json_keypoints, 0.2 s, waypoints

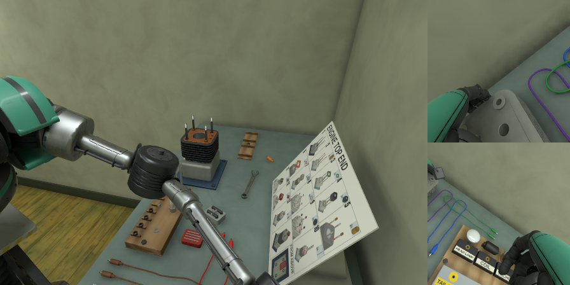R 503 -130 276, -1 -1 -100, 98 17 -1, 10, tips 18 29 106, 18 65 108, 7 43 74, -10 40 66, -22 39 59. L 710 204 32, 0 1 -100, -97 -25 0, 96, tips 17 13 121, 20 -117 116, 4 -116 119, -13 -116 116, -28 -108 100. Base. Camera 645 5 582, -45 75 -49, 86 51 -1
{"right": {"points": [503.6, -128.6, 396.3, 488.3, -132.4, 276.4, 517.4, -127.3, 276.2], "thumb": [17.6, 29.3, 106.4], "index": [17.7, 64.7, 107.5], "middle": [6.6, 43.0, 74.0], "ring": [-10.0, 40.1, 66.1], "little": [-21.5, 38.7, 59.5]}, "left": {"points": [709.3, 203.5, 152.1, 653.6, 189.4, 31.8, 765.8, 218.9, 32.4], "thumb": [16.6, 12.8, 121.5], "index": [20.4, -116.6, 115.8], "middle": [3.7, -115.7, 119.4], "ring": [-12.8, -115.8, 116.0], "little": [-27.8, -108.3, 99.5]}, "base": [0.0, 0.0, 0.000]}

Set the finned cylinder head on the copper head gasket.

{"right": {"points": [504.4, -128.4, 396.0, 489.2, -132.2, 276.1, 518.0, -127.1, 275.9], "thumb": [17.6, 29.2, 106.4], "index": [17.7, 64.5, 107.5], "middle": [6.5, 43.1, 74.1], "ring": [-10.1, 40.2, 66.1], "little": [-21.1, 39.2, 59.1]}, "left": {"points": [709.4, 203.5, 161.6, 653.9, 189.5, 41.2, 766.1, 218.8, 42.0], "thumb": [16.6, -41.0, 120.0], "index": [20.6, -91.2, 122.1], "middle": [4.3, -95.0, 122.5], "ring": [-12.4, -107.0, 119.0], "little": [-28.6, -110.9, 97.0]}, "base": [0.0, -0.1, 0.000]}
